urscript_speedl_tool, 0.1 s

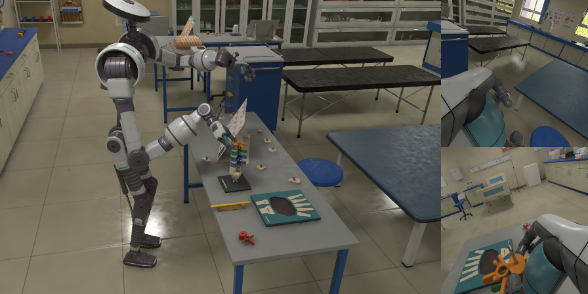R 112 969 1870, 75 65 -13, -15 -2 -99, 19, tips 23 31 134, 25 84 135, 9 56 79. L 236 814 2508, 65 71 -29, -40 -1 -92, 31, tips 24 -23 135, 24 -94 137, 9 -54 93. Base. Camera 1210, 2 46 89, 100 -3 0

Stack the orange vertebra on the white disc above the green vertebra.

speedl(in_tool([0.000, 0.000, 0.000, 0.00, 0.00, 0.00]), a=5) # right
rq_move(246) # right
set_thumb([0.000, 0.000, 0.000]) # right
set_index([0.000, 0.000, 0.000]) # right
set_middle([0.000, 0.000, 0.000]) # right
speedl(in_tool([0.000, 0.000, 0.000, 0.00, 0.00, 0.00]), a=5) # left
rq_move(189) # left
set_thumb([0.000, 0.000, 0.000]) # left
set_index([0.000, 0.000, 0.000]) # left
set_middle([0.000, 0.000, 0.000]) # left
set_base([0.000, 0.000, 0.00])
